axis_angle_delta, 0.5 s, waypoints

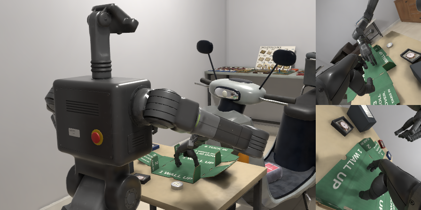R 450 -38 805, 21 0 -98, -1 100 0, 75, tips 16 3 124, 24 92 126, 6 92 125, -10 40 66, -21 40 59. L 440 154 917, 0 -26 -97, -1 97 -26, 17, tips 17 -25 106, 17 -70 108, 6 -43 74, -10 -40 66, -22 -39 60. Base. Camera -787 -795 1407, 79 58 -22, 58 -81 -4

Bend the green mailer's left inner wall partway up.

right position: 0.1 -1.9 -0.4; gripper: 7.5; thumb: 0.0 0.0 0.0; index: 0.0 0.0 0.0; middle: 0.0 0.0 0.0; ring: 0.0 0.0 0.0; little: 0.0 0.0 0.0
left position: 2.3 3.6 -4.8; rotation: -1.00 0.00 0.00 7.5; gripper: 1.6; thumb: 0.0 0.0 0.0; index: 0.0 0.0 0.0; middle: 0.0 0.0 0.0; ring: 0.0 0.0 -0.1; little: 0.0 0.0 0.0
base: 0.0 0.0 0.0
